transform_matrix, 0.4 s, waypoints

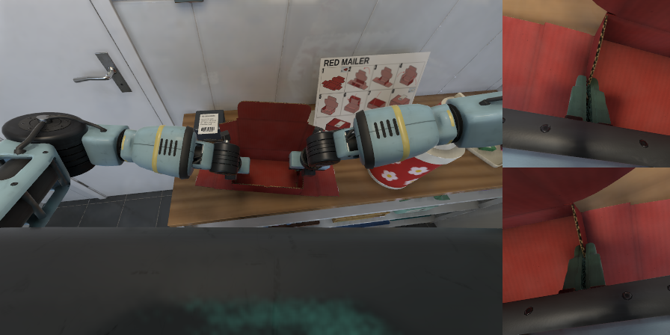R 480 -174 46, 36 -2 -93, -4 -100 0, 2. L 482 58 37, 44 -3 -90, -6 -100 0, 3. Base. Head 0 57. Camera 154 0 554, 54 0 -84, 0 -100 0
right matrix: 0.933 -0.044 0.356 0.480 -0.040 -0.999 -0.020 -0.174 0.356 0.005 -0.934 0.046; gripper: 0.002
left matrix: 0.894 -0.064 0.444 0.482 -0.057 -0.998 -0.031 0.058 0.445 0.002 -0.895 0.037; gripper: 0.003
base: 0.000 0.000 0.000
head: 0.001 1.000

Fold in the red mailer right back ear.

right matrix: 0.938 -0.042 0.344 0.480 -0.036 -0.999 -0.023 -0.174 0.344 0.009 -0.939 0.045; gripper: 0.004
left matrix: 0.894 -0.060 0.443 0.488 -0.054 -0.998 -0.024 0.057 0.444 -0.002 -0.896 0.019; gripper: 0.005
